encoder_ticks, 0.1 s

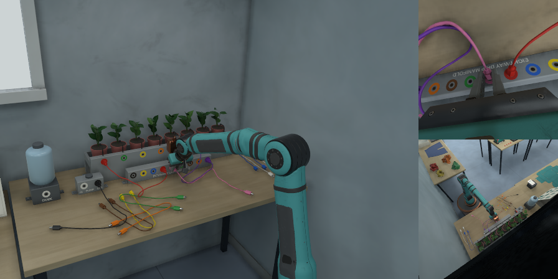R joints 0 9 102 -10 34 17, 858 -26 51, 57 -10 -82, 17 98 0, 16. Camera -440 917 910, 68 -61 -40, -65 -76 5
2051,2156,3214,1930,2430,2237,16

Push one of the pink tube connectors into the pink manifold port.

2054,2169,3202,1920,2407,2244,0
